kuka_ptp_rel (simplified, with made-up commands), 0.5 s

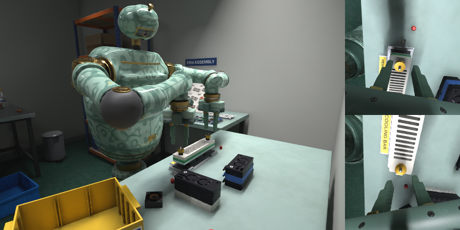R joints 85 30 -83 130 -141 120 134, 342 -84 924, 0 1 -100, 97 23 0, 37. L joints 90 44 -86 129 118 -111 -163, 377 149 924, 1 -2 -100, 97 -24 1, 37. Torso joints 288. Base. Camera 671 -682 1179, -50 84 -22, 86 51 -1

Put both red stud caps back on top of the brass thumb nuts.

R: PTP_REL {A1 -0.11, A2 14.53, A3 -2.95, A4 3.40, A5 2.63, A6 -7.97, A7 -20.95}
R: GRIP(27.7)
L: PTP_REL {A1 -1.77, A2 9.55, A3 -0.44, A4 -4.68, A5 -3.53, A6 4.24, A7 10.29}
L: GRIP(28.3)
